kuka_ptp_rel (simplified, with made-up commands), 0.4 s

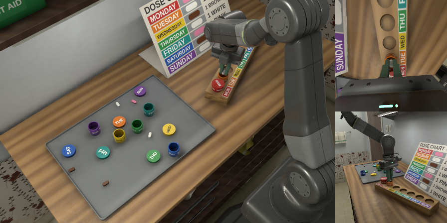R joints 14 40 84 0 56 -124, 540 -189 924, 0 0 -100, -94 -34 0, 9. Torso joints 451. Base. Camera 45 540 1856, 44 -39 -81, -68 -74 -2

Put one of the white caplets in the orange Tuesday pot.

PTP_REL {A1 -0.17, A2 0.19, A3 0.11, A4 0.00, A5 -0.29, A6 0.17}
GRIP(0.3)
